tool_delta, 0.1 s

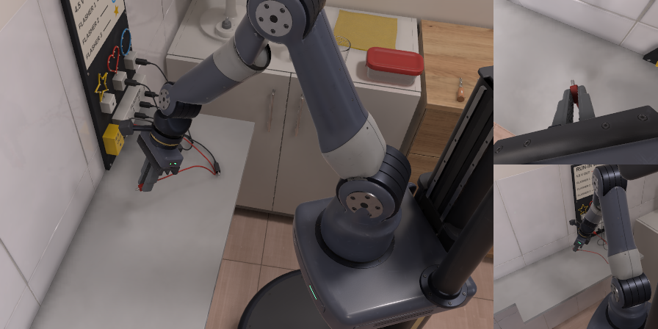R -185 882 695, -37 90 -23, -51 0 86, 11. Base. Camera 990, 3 76 65, 100 -4 0

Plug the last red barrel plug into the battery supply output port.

R486539476486500528489 B500500500
